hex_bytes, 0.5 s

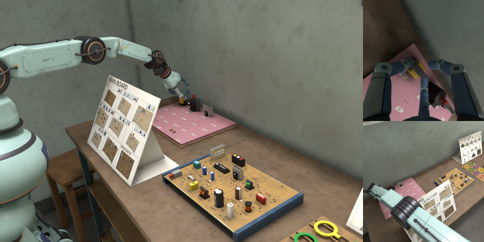R -40 558 1598, 49 82 31, 81 -29 -51, 38, tips 0 -30 146, 17 10 144, -25 17 146. Base. Camera 626, -4 40 92, 100 9 0

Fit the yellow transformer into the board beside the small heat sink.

923A22411800800800D718008008008008008007F97F3801800800800
